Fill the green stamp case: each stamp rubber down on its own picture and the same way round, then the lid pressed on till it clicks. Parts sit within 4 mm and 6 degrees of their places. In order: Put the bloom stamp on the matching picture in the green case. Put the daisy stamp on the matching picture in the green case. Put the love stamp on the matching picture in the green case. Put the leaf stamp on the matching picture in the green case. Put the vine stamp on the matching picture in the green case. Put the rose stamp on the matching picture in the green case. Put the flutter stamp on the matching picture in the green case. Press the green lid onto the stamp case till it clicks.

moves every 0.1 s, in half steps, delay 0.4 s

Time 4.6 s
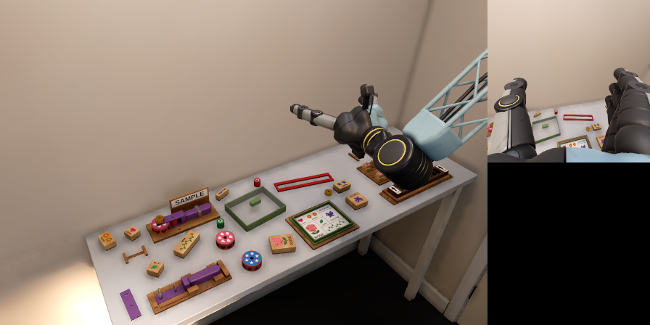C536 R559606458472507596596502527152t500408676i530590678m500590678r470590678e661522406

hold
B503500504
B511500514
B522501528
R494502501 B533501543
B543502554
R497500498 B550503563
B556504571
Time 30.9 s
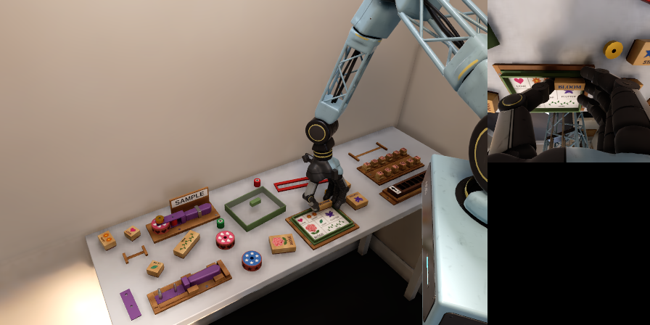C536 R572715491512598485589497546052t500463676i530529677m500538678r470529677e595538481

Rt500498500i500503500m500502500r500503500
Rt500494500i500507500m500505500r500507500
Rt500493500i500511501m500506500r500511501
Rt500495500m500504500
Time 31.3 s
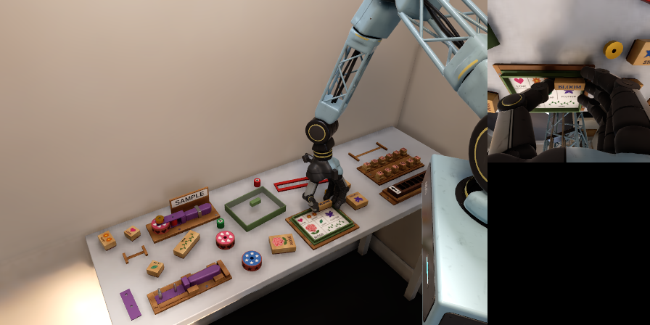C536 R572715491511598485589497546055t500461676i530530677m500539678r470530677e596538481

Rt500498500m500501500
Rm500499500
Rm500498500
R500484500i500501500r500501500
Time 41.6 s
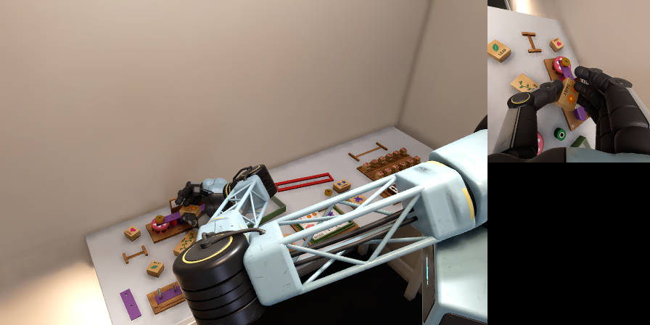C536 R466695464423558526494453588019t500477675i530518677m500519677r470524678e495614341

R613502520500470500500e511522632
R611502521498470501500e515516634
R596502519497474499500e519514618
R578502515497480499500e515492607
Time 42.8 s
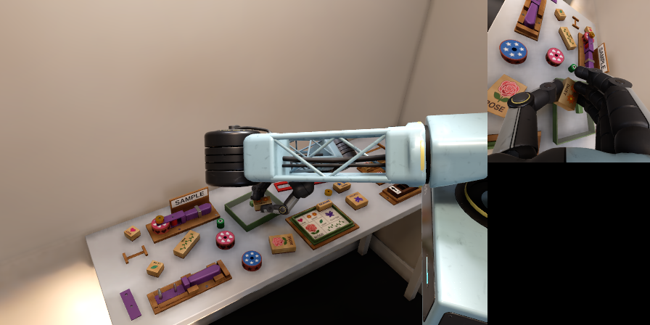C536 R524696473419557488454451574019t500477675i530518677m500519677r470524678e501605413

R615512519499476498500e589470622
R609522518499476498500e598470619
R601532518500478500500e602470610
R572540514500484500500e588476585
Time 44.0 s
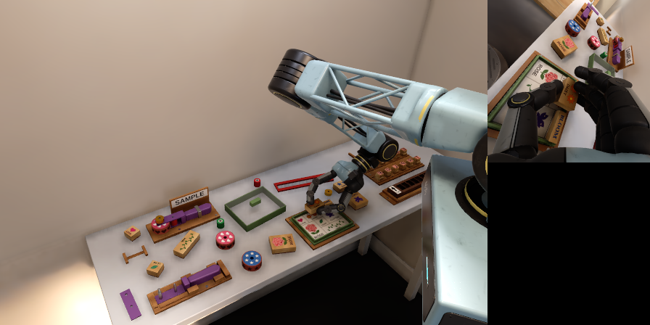C536 R563706479426557465435451558019t500477675i530518677m500519677r470524678e537591463

hold
hold
R499500498
hold
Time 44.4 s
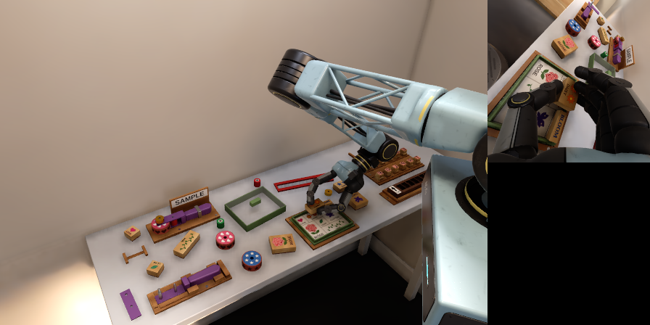C536 R563706480426557465434451558019t500477675i530518677m500520678r470524678e537591462

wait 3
R499500503499498503500e513492511
R499502503499498505500e526484522
R499504505499498505500e529488522
R500504504499496505500e524490518
R498502504499496505500e528486521
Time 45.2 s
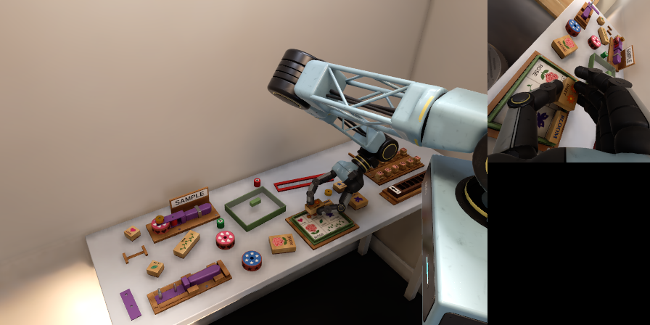C536 R563706479426557465434451558019t500477675i530518677m500520678r470524678e538591463

R499504503500498504500e527488519
R500506504e523486517
R500506500e520484514
R500506500e522486515
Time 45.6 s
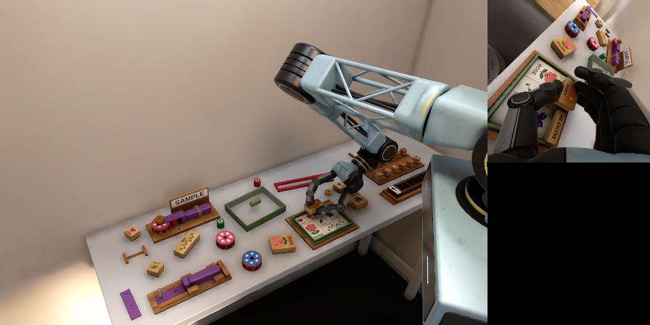C536 R562706480425554462435449557019t500477675i530518677m500520678r470524678e543588467

R502506499e519486512
R500508500500498500500e521492513
R502512499e518496511
R501510502e510500506
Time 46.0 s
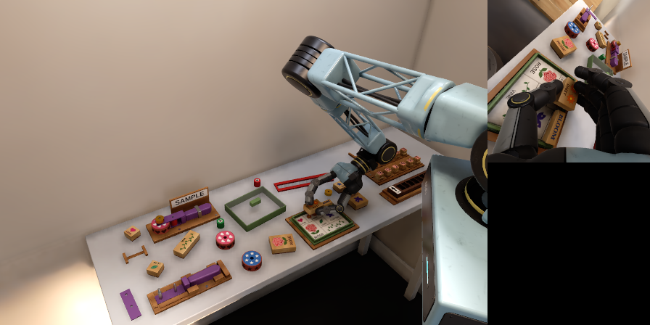C536 R562708481424553462436448556019t500477675i530518677m500520678r470524678e548585471

R503512501m500499499r500492497e506506503
R500512500
R500510500
R500510500
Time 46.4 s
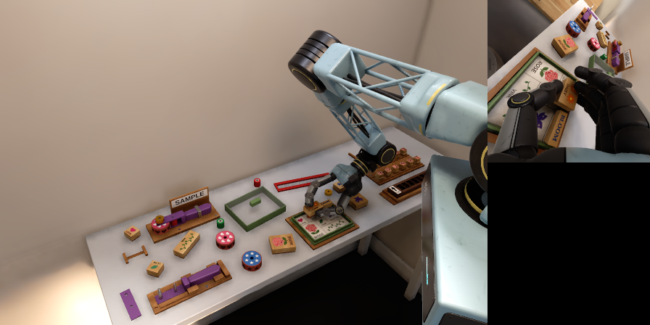C536 R562709481424553462436448556019t500477675i530518677m500520678r470524678e551584473

R500508500
R500506500
R500506500
R500506500
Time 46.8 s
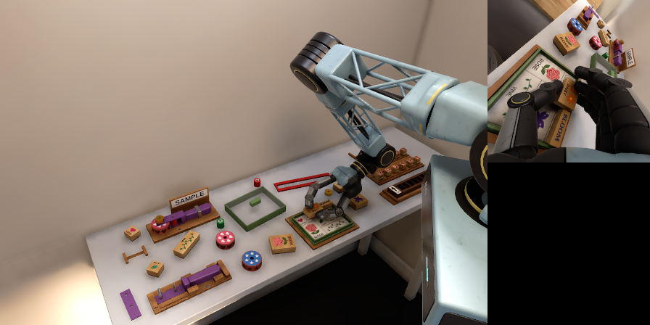C536 R562712481424553461435448556019t500477675i530518677m500519678r470524678e552586473

R500508500
R500508500
R500506500
R500504500
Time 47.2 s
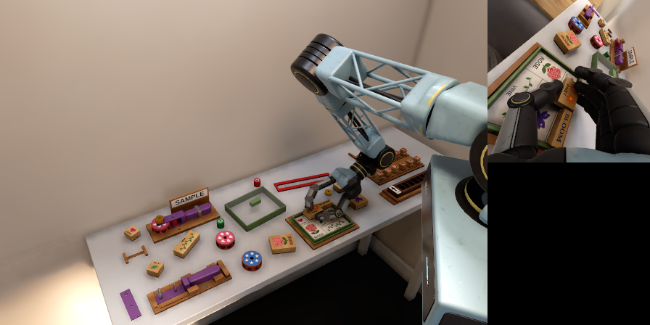C536 R562713481424553462435448556019t500477675i530518677m500519678r470524678e552587473

R500500500
hold
hold
hold
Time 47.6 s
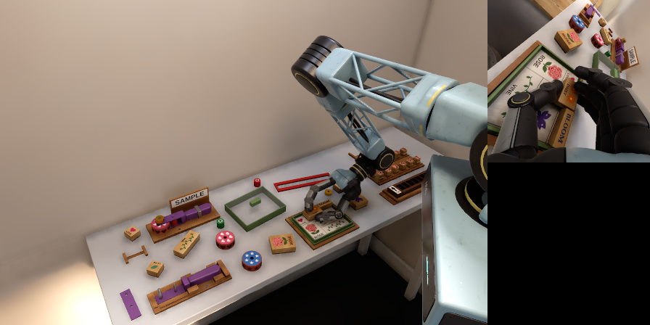C536 R562714481424553462436448556019t500477675i530518677m500520678r470524678e553588473

hold
hold
Rt500503499r500495499
Rt500501500m500499500r500499500
Rt500499500i500501500m500501500r500501500
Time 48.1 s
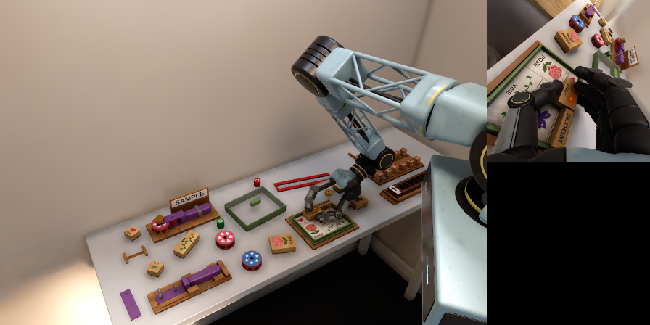C536 R562714481424553462435448556019t500477675i530518677m500520678r470524678e553588473

hold
Rt500499500i500502500m500502500r500501500
Rt500498500i500502500m500502500
Rt500495500i500505500m500505500r500504500
Rt500492500i500508500m500507500r500507499
Rt500494500i500507501r500505500
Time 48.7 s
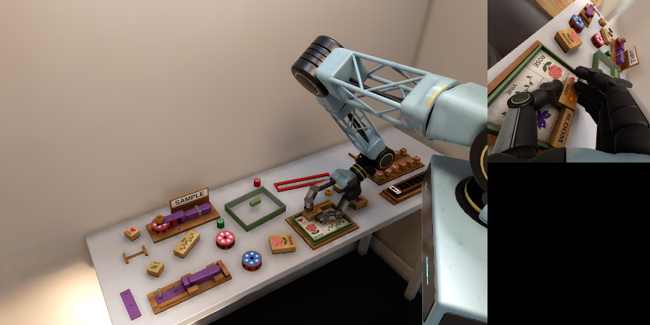C536 R562714481424553462435448556021t500476676i530519677m500521678r470526678e553588473

Ri500505501m500504500r500502500
R500500500t500496500r500498500
Rt500496501r500497500
R500488500t500496501i500501500
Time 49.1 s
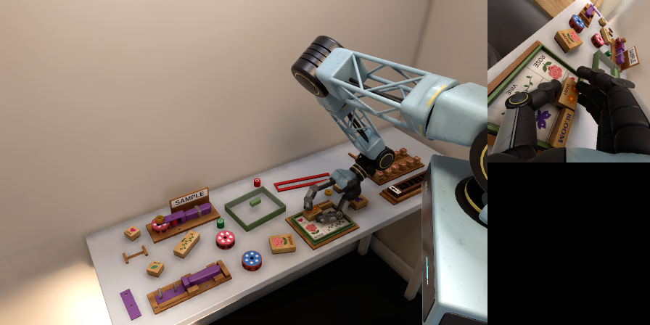C536 R562714481424553462435448556032t500472675i530526677m500527678r470532678e553588473

R500464500500502500500t500496501
R487438498500504500500t500495500i500504500m500504500r500503500
R464418493501512497500t500495500i500506500m500506500r500505500
R431422489500518496500t500497500i500505500
R404442486500520496500
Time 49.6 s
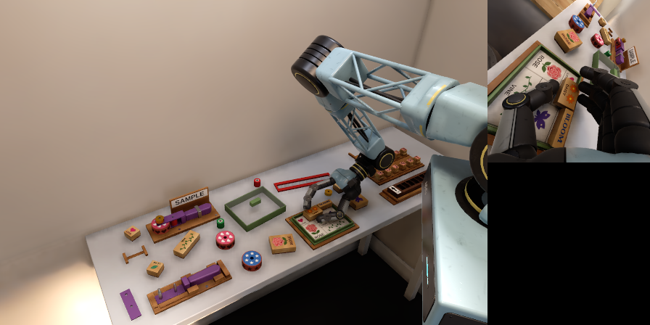C536 R562713481424553462436448556037t500469676i530528678m500528678r470529678e552585473

R389468483500522496500e431436448
R382486483501524495500
R379496482501524495500
R379498482501526495500
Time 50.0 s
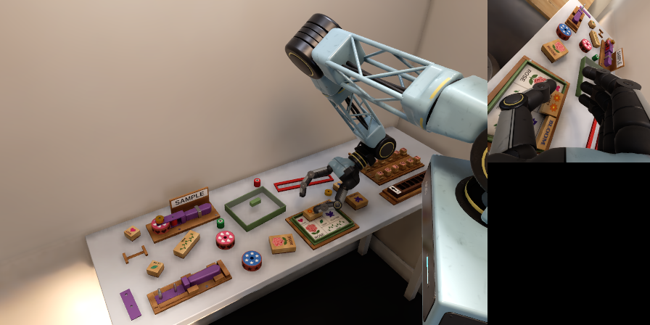C536 R553698480422554469440449562046t500464676i530534678m500534678r470534678e543568468

R380498484500528496500
R379500482501528495500e444456435
R381500481500528493500e443460429
R379498482500530493500e446458427
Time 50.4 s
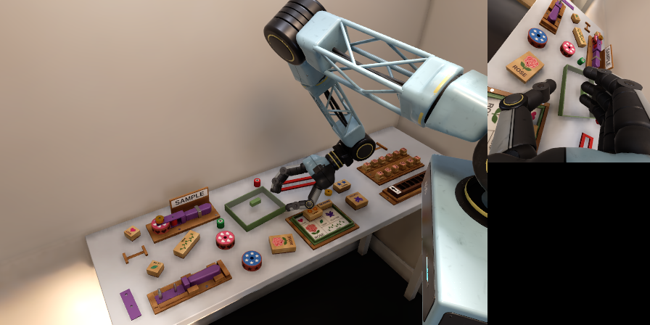C536 R529695477420557482449451571047t500464676i530534678m500534678r470534678e530558456

R379498482500530493500e451458427
R379500482500530493500e451464422
R377500483500530493500
R377500483500530493500
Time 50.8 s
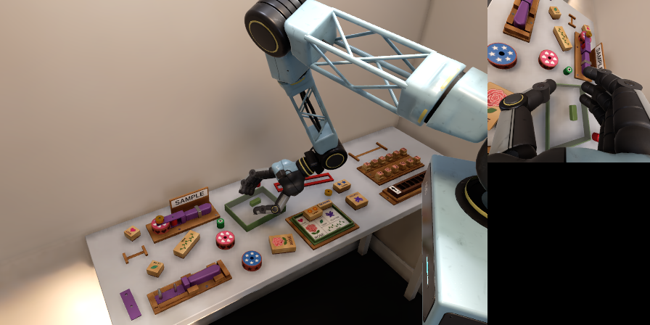C536 R505695473420560497462453580047t500464676i530534678m500534678r470534678e520549443

R378498485500530496500
R378498485499530494500e460482419
R375500484499530494500e460486415
R374498482499530494500e461494416
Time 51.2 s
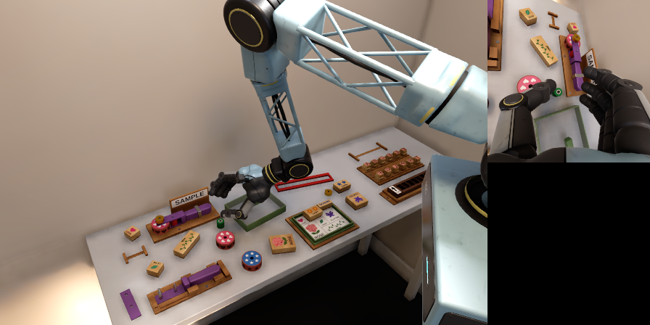C536 R481695470424564512477456587047t500464676i530534678m500534678r470534678e511542428

R377500483499528494500e464502421
R377498487500528496500e463508415
R377504487500526496500
R376508486500526496500
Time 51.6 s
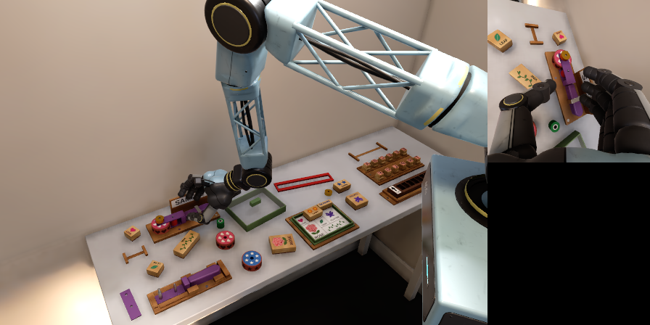C536 R457695467430567526494458591047t500464676i530534678m500534678r470534678e504539413

R382516487500524496500
R394528487500522496500
R415538489501516497500
R446544494499512498500
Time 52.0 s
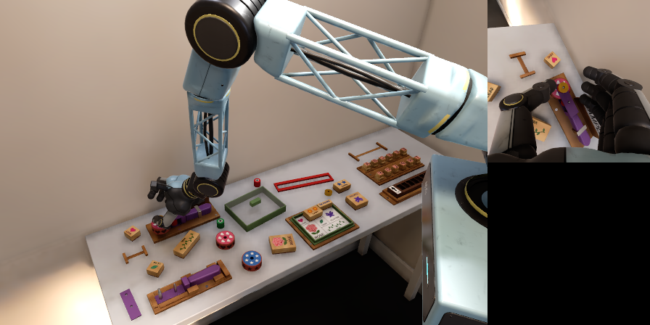C536 R433696464438570536509460591047t500464676i530534678m500534678r470534678e497542399

R475536501500508500500
R493520504
hold
hold
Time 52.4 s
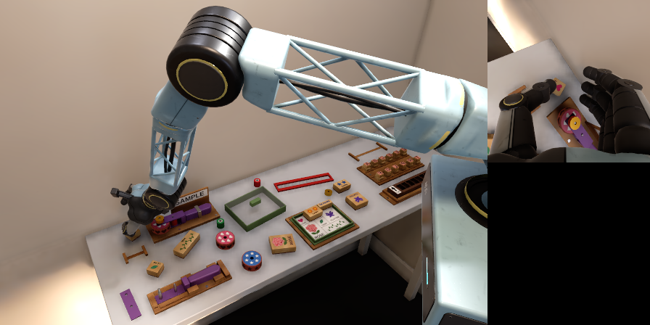C536 R412703460446572543521462590047t500464676i530534678m500534678r470534678e491555387

hold
hold
hold
R499518503502500499500t500501500i500498500m500499500r500499500
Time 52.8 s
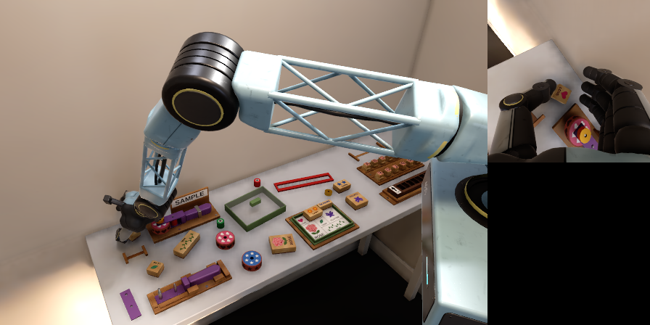C536 R411705461447572544523462590047t500464676i530534678m500534678r470534678e490558386

R499538505i500499500m500499500e494540490
R500550504t500505499i500498500m500498500r500498500
R499544503t500501500
R503532501500502500500t500503500i500498500
R502522499t500499500i500499500
